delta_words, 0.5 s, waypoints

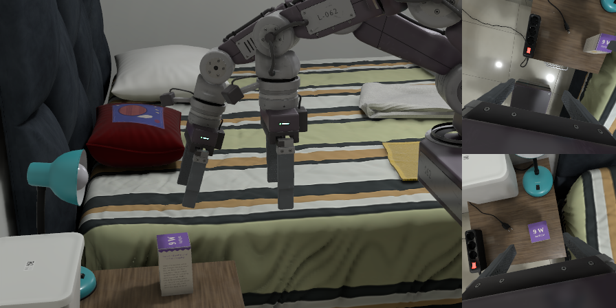R -108 560 1389, -28 96 -4, -15 0 99, 110. L 67 469 1160, 0 100 0, -10 0 100, 110. Camera 778, -1 33 94, 100 3 0

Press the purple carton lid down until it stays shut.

done
